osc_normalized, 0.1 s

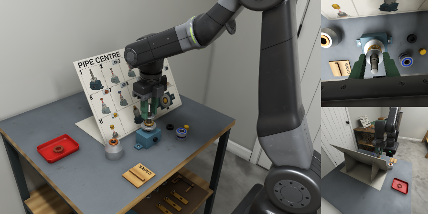R 528 5 123, 0 0 -100, 0 -100 0, 35. Base. Camera 12 556 598, 56 -65 -51, -74 -67 5

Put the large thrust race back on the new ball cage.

[-0.001, -0.001, -0.039, 0.000, 0.000, 0.000, 0.54, 0.000, 0.000, 0.000]
